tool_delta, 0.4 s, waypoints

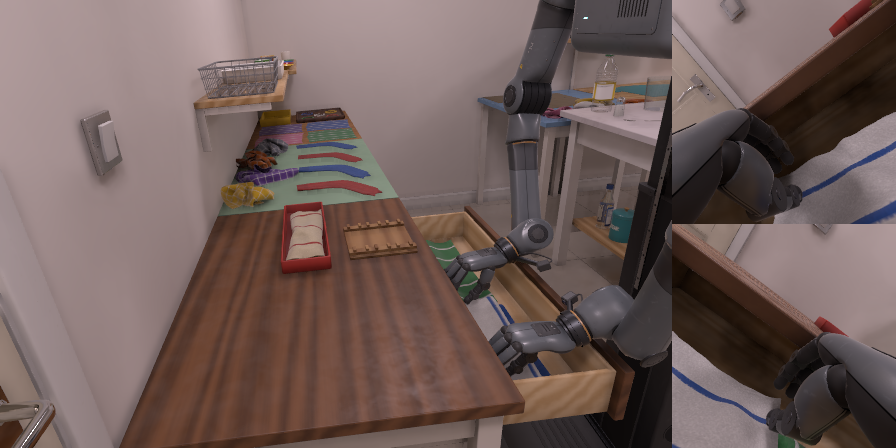R 251 601 876, -42 90 -9, -90 -43 -8, 23, tips 17 27 123, 25 66 125, 6 67 125, -14 67 121. L 263 608 641, -45 89 1, 89 45 7, 24, tips 17 -27 123, 25 -67 124, 6 -68 124, -14 -68 121. Base. Camera 1325, -3 41 91, 100 8 0

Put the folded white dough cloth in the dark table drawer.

R500500490500499500499t500500500i500501500m500501500r500500500 L500497490500500500501t500500500i500500500m500501500r500500500 B500500500
